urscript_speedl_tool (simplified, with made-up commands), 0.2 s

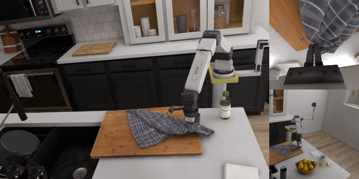R 163 742 847, 0 100 0, 38 0 93, 3. Camera 819, -8 49 87, 99 16 0

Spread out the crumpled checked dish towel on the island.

speedl(in_tool([0.000, 0.001, -0.035, 0.00, 0.00, 0.13]), a=5)
rq_move(239)
